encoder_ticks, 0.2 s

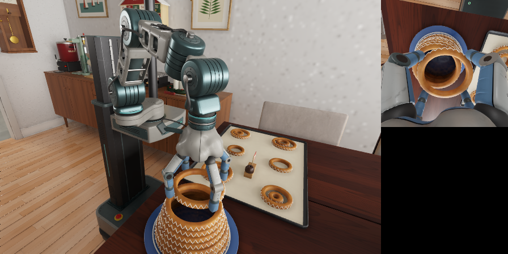R joints 76 -55 31 83 -1 66 -78, 510 -319 151, 0 1 -100, 54 84 0, 128, tips 0 -72 158, 75 0 157, 0 75 157, -74 0 158. Torso joints 529. Base. Camera 684 -660 478, -46 78 -41, 85 52 4
2915,1424,2397,2998,2039,2799,1164,128,0,-72,158,75,0,157,0,75,157,-74,0,158,529,0,0,2048

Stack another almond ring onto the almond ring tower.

2911,1452,2425,2973,2046,2793,1135,114,0,-67,158,67,0,158,0,67,158,-66,0,159,529,0,0,2048
